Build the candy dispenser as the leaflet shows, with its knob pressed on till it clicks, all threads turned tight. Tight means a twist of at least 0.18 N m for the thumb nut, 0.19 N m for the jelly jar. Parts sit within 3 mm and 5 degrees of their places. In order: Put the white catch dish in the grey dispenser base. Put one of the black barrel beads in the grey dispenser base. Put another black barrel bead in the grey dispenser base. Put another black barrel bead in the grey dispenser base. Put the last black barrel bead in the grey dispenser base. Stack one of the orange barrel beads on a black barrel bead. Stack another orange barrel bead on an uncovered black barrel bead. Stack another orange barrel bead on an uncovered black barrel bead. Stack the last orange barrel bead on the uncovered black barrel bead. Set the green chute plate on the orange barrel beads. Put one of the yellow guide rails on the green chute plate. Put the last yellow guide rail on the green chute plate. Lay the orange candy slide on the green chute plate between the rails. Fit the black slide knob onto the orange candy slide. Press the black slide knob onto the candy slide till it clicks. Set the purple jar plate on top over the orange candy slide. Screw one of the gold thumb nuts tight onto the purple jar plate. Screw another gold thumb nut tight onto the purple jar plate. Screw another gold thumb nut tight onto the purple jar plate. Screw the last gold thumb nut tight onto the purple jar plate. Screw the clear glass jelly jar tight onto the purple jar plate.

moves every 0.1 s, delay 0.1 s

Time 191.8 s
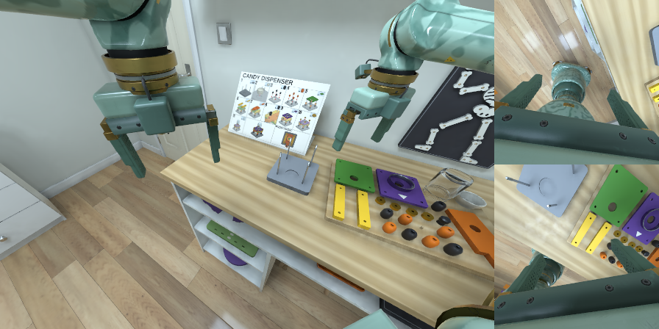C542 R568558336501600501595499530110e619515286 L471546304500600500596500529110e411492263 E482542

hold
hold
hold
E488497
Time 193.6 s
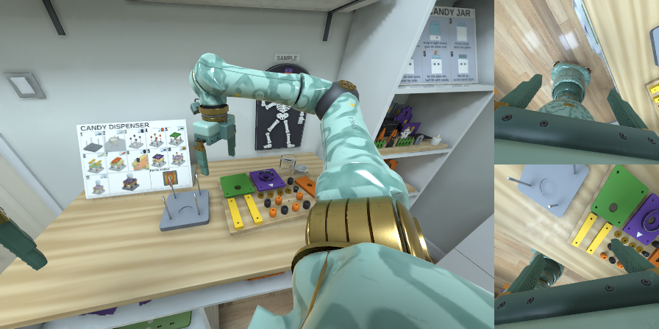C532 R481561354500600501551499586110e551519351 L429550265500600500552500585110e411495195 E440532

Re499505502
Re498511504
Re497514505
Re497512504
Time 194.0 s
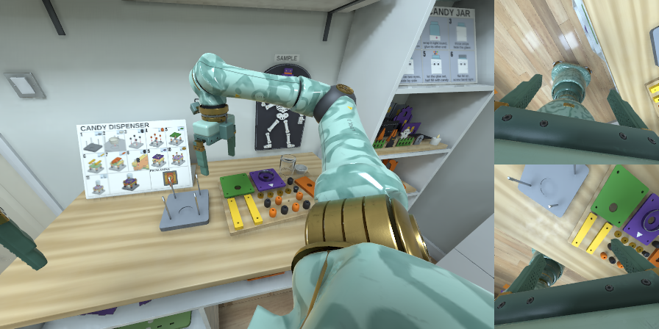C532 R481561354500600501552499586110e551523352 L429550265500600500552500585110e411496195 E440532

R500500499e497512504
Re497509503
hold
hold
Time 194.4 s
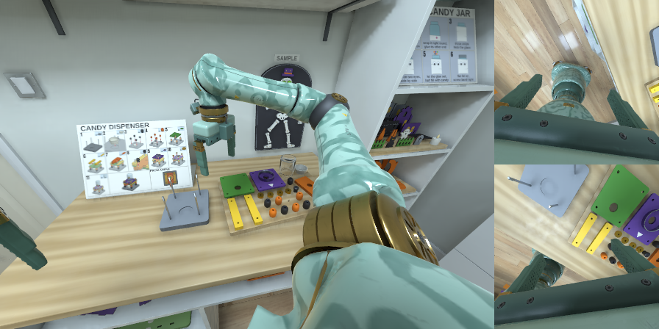C532 R480561354500600501552499586110e550526353 L429550265500600500552500585110e411496195 E440532

hold
R508501506500505500460
R516502513500510501500
R523504519501515501500
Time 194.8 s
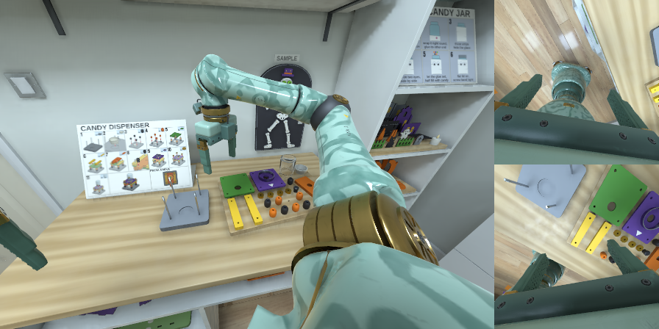C532 R484562356499600501557500582070e553528353 L429550265500600500552500585110e411496195 E440532

R526505521501518501500
R527506522501519501500
R528506523501519500500
R528505523501519500500
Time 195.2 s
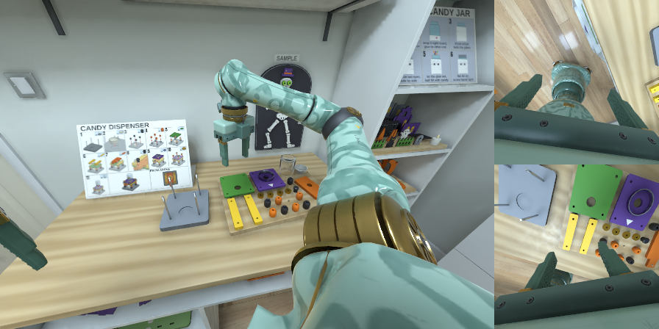C532 R495565365498600502577500564070e562535351 L429550265500600500552500585110e411496195 E440532

R528505523501519500500
R528506523502519500500
R528506523502519500500
R528506523501519500500
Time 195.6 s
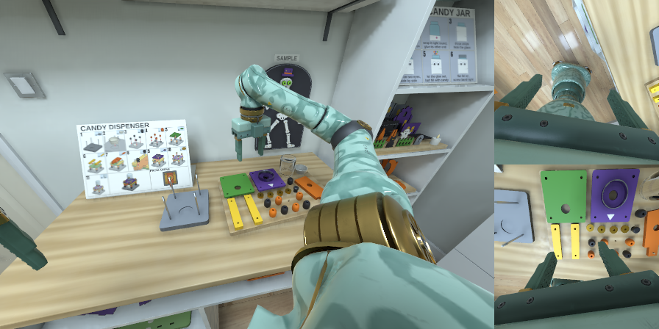C532 R508568376499600505593500537070e568542348 L429550265500600500552500585110e411496195 E440532

R528505523501519500500
R528506523502519500500e513508494
R527506523502519500500e512504493 Le501499500
R528506523502519500500e511502494
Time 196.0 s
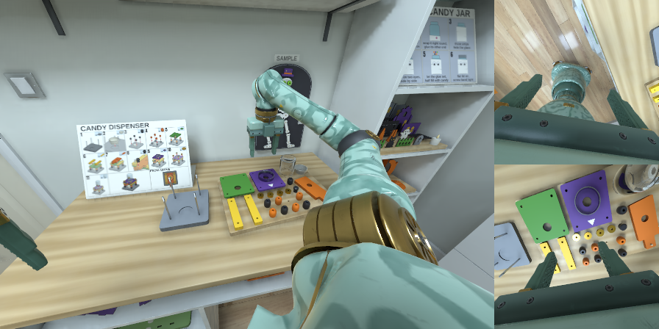C532 R518570384499600506599500514070e573546346 L429550265500600500552500585110e411496195 E440532

R528506523502519500500e510503495
R527505523502519500500e508501496
R528505523502518500500
R528505523502518500500
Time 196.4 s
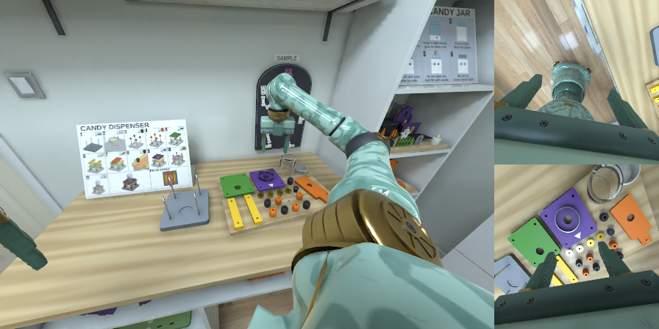C532 R530572394501600508599500487070e576547343 L429550265500600500552500585110e412495195 E440532

R529505523502519500500
R528505523501519499500
R528505523502519499500
R528506523502519499500
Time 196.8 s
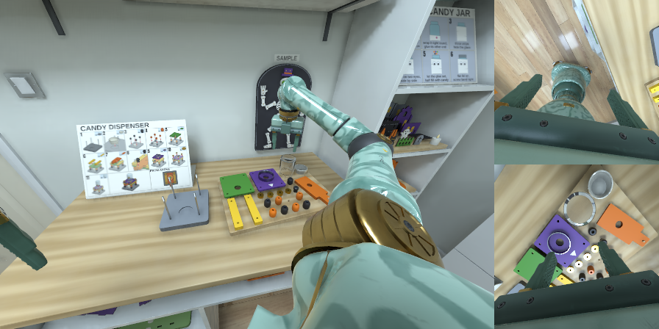C532 R542575403504600509592500460070e577547343 L429550265500600500552500585110e411495195 E440532

R529506523502519499500
R528505523502519499500
R528505523502519499500
R528505523502519499500
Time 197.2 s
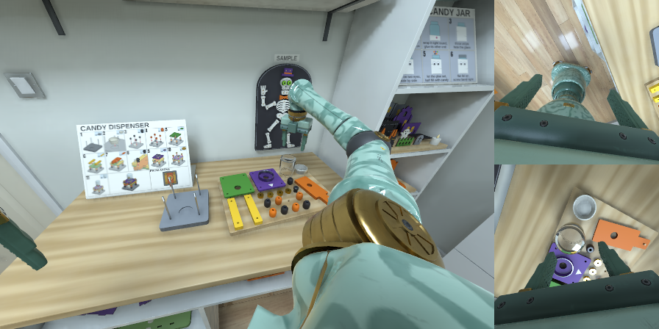C532 R556578414508599508575499434070e575545344 L429550265500600500552500585110e411495195 E440532

R528508523502519499500
R526517522502518499500
R523527519501516499500
R515531513501510499500
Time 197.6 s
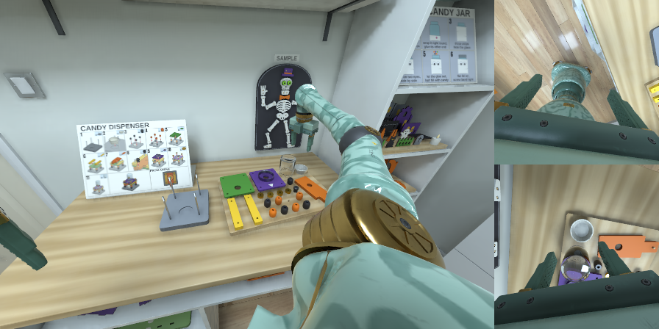C532 R565584421511599507559499419070e571543347 L429550265500600500552500585110e411495195 E440532

R508530507
R502518502501501500500
hold
hold
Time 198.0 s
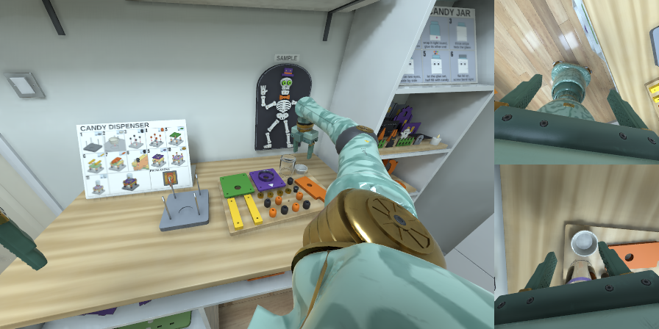C532 R567593423512599507555500417070e570544347 L429550265500600500552500585110e411495195 E440532

hold
hold
hold
R499500499
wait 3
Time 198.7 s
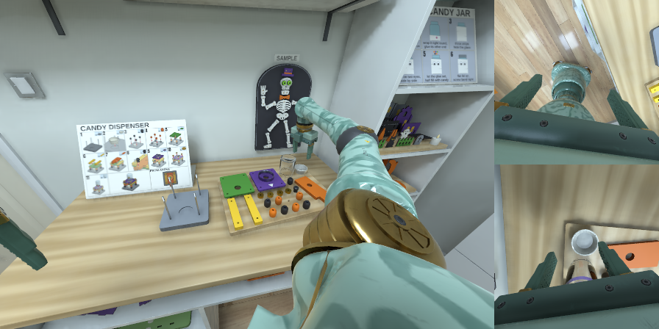C532 R567593423512599507555500417070e570544347 L429550265500600500552500585110e411495195 E440532

R502511494
R503524489
R504532489
R503532492
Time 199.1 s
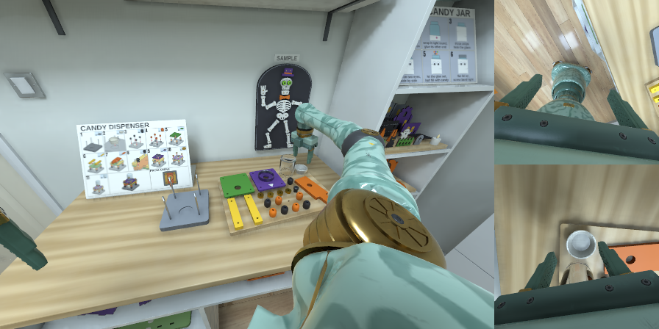C532 R568601420512599508555500417070e575546345 L429550265500600500552500585110e411495195 E440532

R501528496
R501522498
R501512500
R501504500
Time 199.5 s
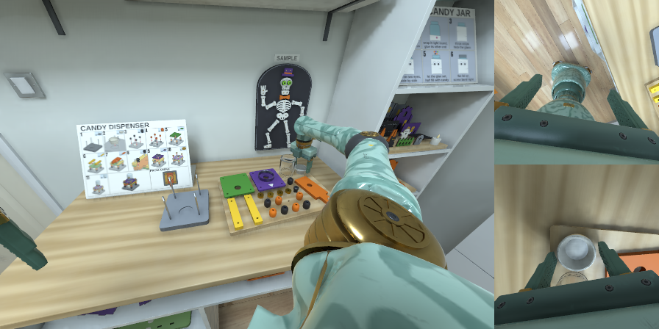C532 R568610419512599508555500417070e575546344 L429550265500600500552500585110e411495195 E440532

hold
hold
R500499499500500500488
hold
hold
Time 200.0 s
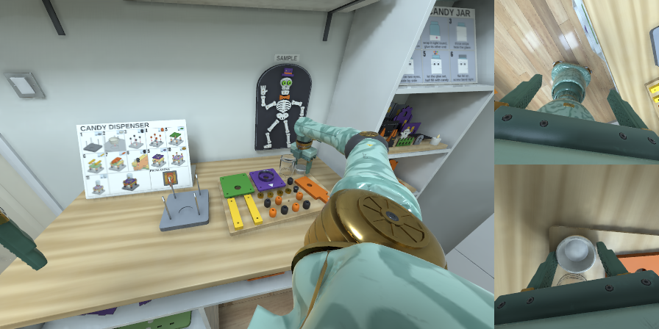C532 R568611419512599508555500417061e575547344 L429550265500600500552500585110e411495195 E440532

hold
R500491500
R499476500
R500460499
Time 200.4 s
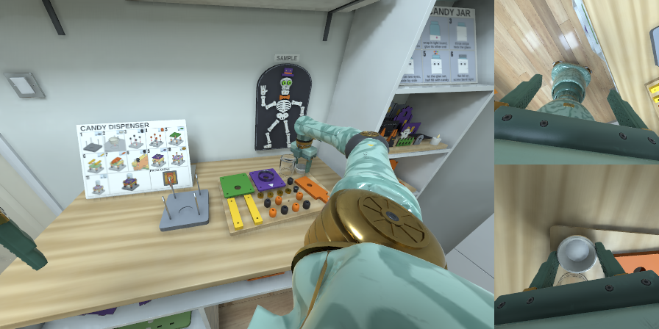C532 R568604419512599508555500417061e576546344 L429550265500600500552500585110e411495195 E440532

R500448499
R498444499500499500500
R494444497500497500500
R486458492500493500500
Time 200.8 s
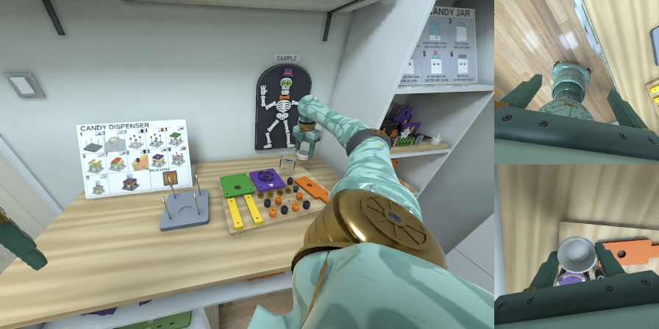C532 R567582418511599508558501418061e575544344 L429550265500600500552500585110e412495195 E440532

R475478486500486499500e504502498
R467494481500482499500e508505495
R463500479500480500500e508505495
R463501479499480500500e506503497
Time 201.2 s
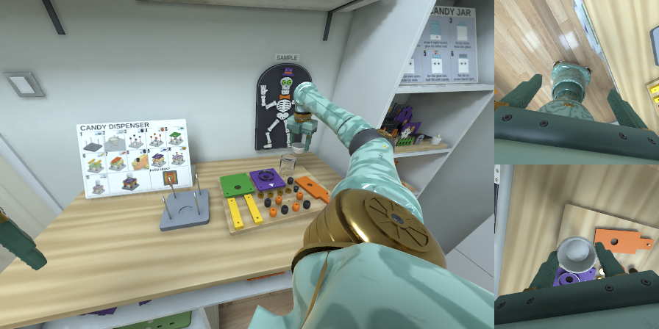C532 R555579412510599511574500432061e578545342 L429549265500600500552500585110e412495195 E440532

R463501479499479500500e503502499
R462500479499479500500e501501500
R462501479499480501500e498501501
R463501479499480501500e498500502
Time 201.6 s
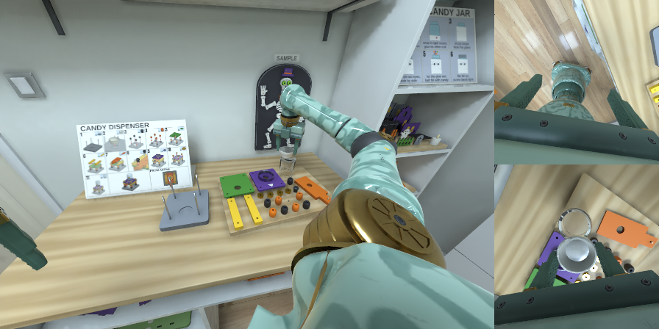C532 R538579403506599513591500459061e578546342 L429550265500600500552500585110e412495195 E440532

R463501479499480500500e496499503
R463500479499480500500e495498505
R463500479499480500500e492498505
R463500479500480501500
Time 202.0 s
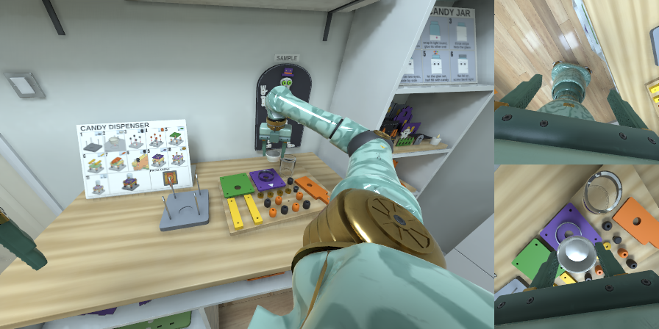C532 R524580396503599514599500484061e576545344 L429550265500600500552500585110e412495195 E440532

R464500479500480501500
R464500479500480501500
R464500479499480500500
R464501479499480500500
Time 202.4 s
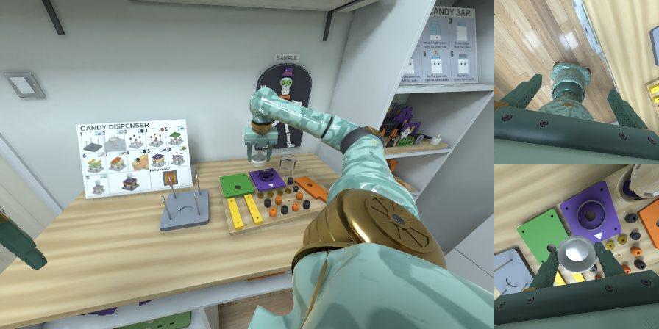C532 R509580388498599514599500513061e571543347 L429549265500600500552500585110e412495195 E440532

R464500480500481500500
R464500479500481501500
R464500479500480501500
R464500479500480500500
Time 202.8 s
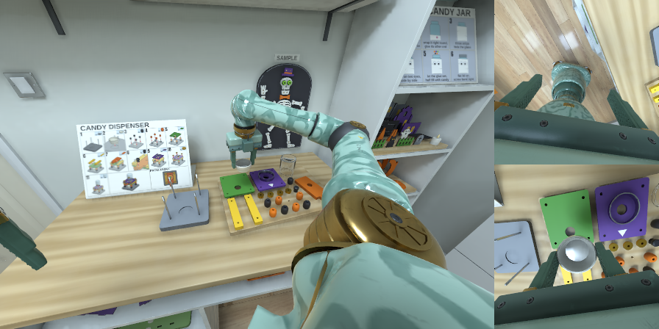C532 R494580380494599513592500540061e564541351 L429549265500600500552500585110e412495195 E440532

R464500479500480500500e476492510
R464500479499480501500e476491508
R465499480500481501500e475491507
R465500479500481500500
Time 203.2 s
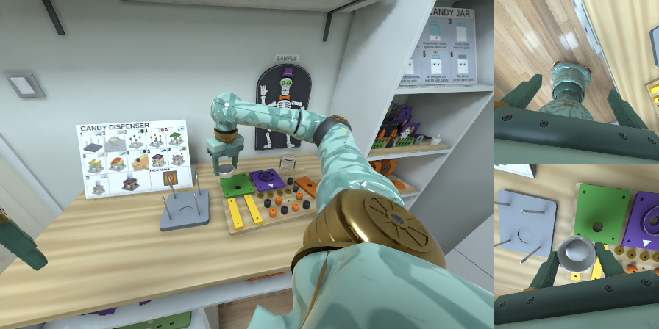C532 R476581371491599511575500566061e553538354 L429550265500600500552500585110e411495195 E440532

R464500479500480500500
R464500479499480501500
R465500479500481501500
R465500479500481501500
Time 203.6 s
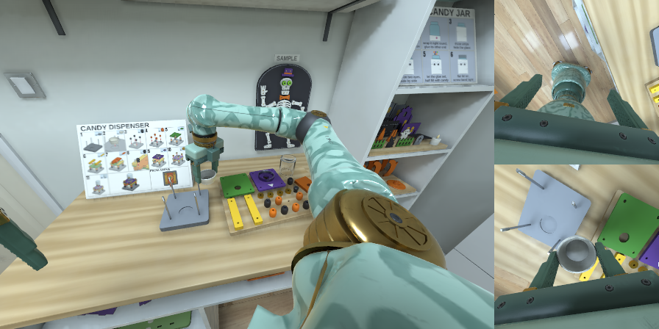C532 R463581363489599508556500583061e540536356 L429550265500600500552500585110e411495195 E440532

R464500479500480501500
R468500481500482501500
R474500484500485500500
R483500489500491500500
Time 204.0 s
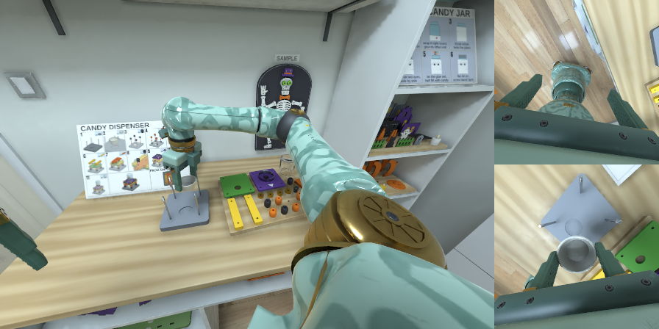C532 R450581356487599505533500594061e528536357 L429550265500600500552500585110e412495195 E440532

R493499495500496501500
hold
hold
hold
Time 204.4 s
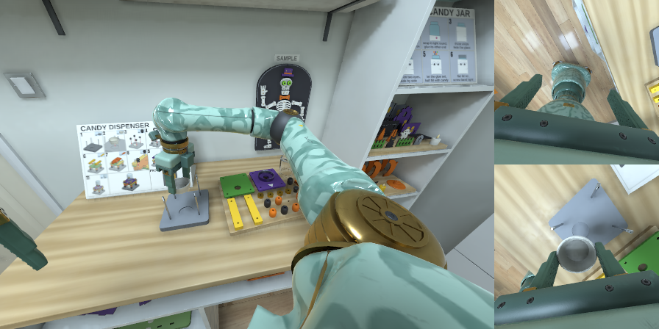C532 R448581355486599504529500596061e526536357 L429550265500600500552500585110e412495195 E440532

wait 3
R501499500
hold
hold
R495506505500500499500
R490516510
R491530508
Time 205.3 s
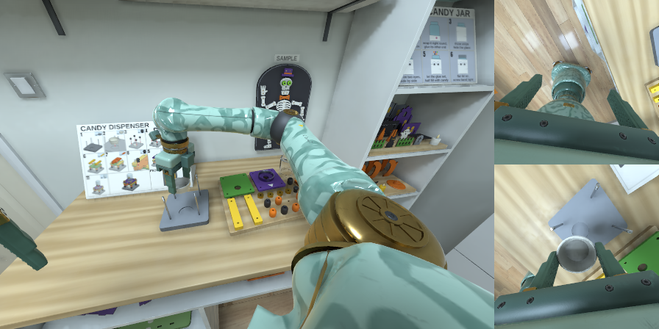C532 R446583356487599504529500596061e524537357 L429550265500600500552500585110e411495195 E440532

R497539504
R501544501
R501543500
R500536499e499511500
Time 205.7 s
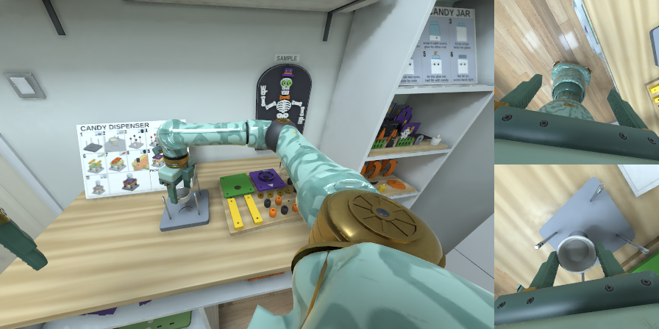C532 R445599358488599504529500596061e523545357 L429550265500600500552500585110e411495195 E440532

R500527499
R501517500
R501512499
R501506500
